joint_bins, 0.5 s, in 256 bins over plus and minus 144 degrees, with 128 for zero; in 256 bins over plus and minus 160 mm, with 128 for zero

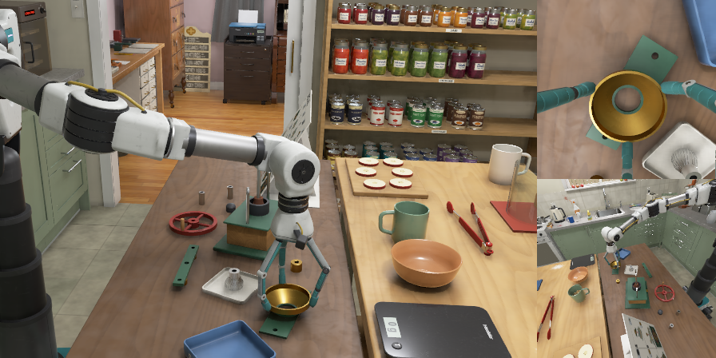R joints 76 36 -90 54 85 -76 -137, 702 -395 41, 0 0 -100, -91 41 0, 94, tips 0 -50 199, 46 29 199, -48 29 200. Torso joints 476. Base. Camera 564 -1395 700, 8 93 -37, 100 -8 3

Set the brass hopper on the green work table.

128 128 128 128 128 128 128 149 128 113 129 148 137 130 108 138 130 128 128 128 128
